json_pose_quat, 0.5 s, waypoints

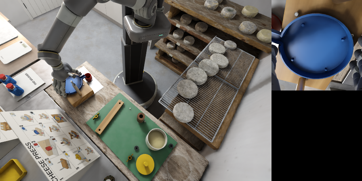R 257 -566 81, 0 0 -100, 69 -72 0, 152, tips 0 -93 176, 30 90 178, 0 91 178, -30 87 178. Base. Camera 827 -331 856, -44 19 -88, 31 95 5
{"arm": {"position": [0.257, -0.566, 0.081], "rotation": [0.002, 0.927, 0.375, 0.001], "gripper": 0.152, "thumb": [0.000, -0.093, 0.176], "index": [0.030, 0.090, 0.178], "middle": [0.000, 0.091, 0.178], "ring": [-0.030, 0.087, 0.178]}, "base": [0.000, 0.000, 0.000]}

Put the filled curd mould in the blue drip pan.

{"arm": {"position": [0.272, -0.559, 0.121], "rotation": [0.000, 0.929, 0.371, 0.007], "gripper": 0.134, "thumb": [0.000, -0.080, 0.176], "index": [0.030, 0.079, 0.178], "middle": [0.000, 0.078, 0.178], "ring": [-0.030, 0.078, 0.178]}}
